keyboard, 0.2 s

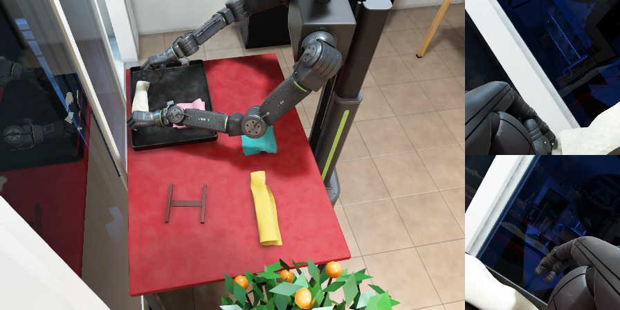R -325 1064 1170, -42 86 -28, -87 -47 -14, 43, tips 13 11 105, 20 66 105, 5 67 106, -8 34 56, -18 33 50. L -381 1114 963, -65 75 10, 76 64 12, 0, tips 17 -37 67, 15 -40 105, 5 -36 62, -8 -34 56, -19 -33 50. Base. Camera 1161, 1 81 59, 100 -1 0

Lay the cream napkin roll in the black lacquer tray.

L> f4 w1
